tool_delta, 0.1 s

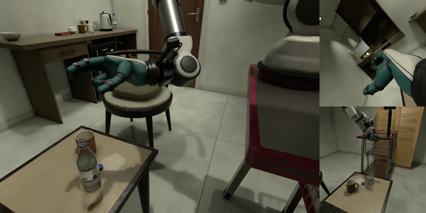R -149 123 349, -59 12 -80, -81 -17 56, 82, tips 15 -3 124, 23 93 125, 6 97 125, -10 40 66. Camera 572, 0 47 88, 100 -1 0

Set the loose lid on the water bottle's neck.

R493507497503486494480t500512500i501490500m500488500r500500500
